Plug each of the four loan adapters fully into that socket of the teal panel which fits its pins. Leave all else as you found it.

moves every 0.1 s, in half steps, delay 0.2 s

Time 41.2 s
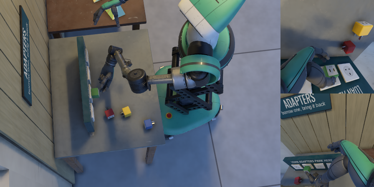C570 R468917489489567427401497513096t515488623i521606624m504606625r487607622l472604602e548925579 L460994435452502412498400499064t516493624i524413625m506413625r490459559l478460553e506923415

L588482462568488518500m500499500l501501503
L579482448577486518500r500500502l501501503
L574484441581484520500r500500502
L571486439581484520500l500500502
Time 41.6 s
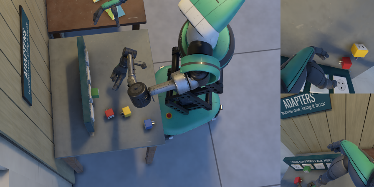C570 R468917489489567427401497513096t515488623i521606624m504606625r487607622l472604602e548925579 L479992430456536418510411455074t515498624i524409625m506409625r490459564l479461557e510916386

L565490438577486518500e644466338
L559494439574488519500e671464362
L554502441576486520500e697466390
L550508439576486520500
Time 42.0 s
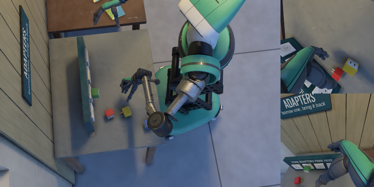C570 R468917489489567427401497513096t515488623i521606624m504606625r487607622l472604602e548925579 L492991418455571445526452416074t515498624i524409625m506409626r490459566l478461559e539910351

L537516447562490516500
L520526461543494510500
L507524479523498504500
hold
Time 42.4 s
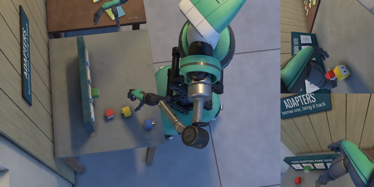C570 R469916489489567427401497513096t515488623i521606624m504606625r487607622l472604602e548925579 L500995409450583477536496407074t515498624i524409625m506409626r490459566l478461559e569903341

L498504499
hold
Lt500499500i500502500m500502500
L493512496499500502500t500495500i500505500m500505500
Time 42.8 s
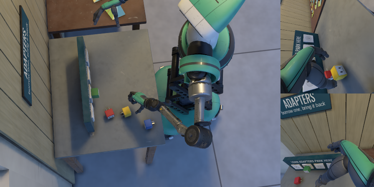C570 R468917489489567427401497513096t515488623i521606624m504606625r487607622l472604602e548925579 L500997408449584480536500407074t515498624i524409625m506409626r490459566l478461559e570903340

L483526493
L475540491t500495500i500505500m500505500
L471548491t500496500i500505500m500505500
L471546491t500496500i500505500m500505500
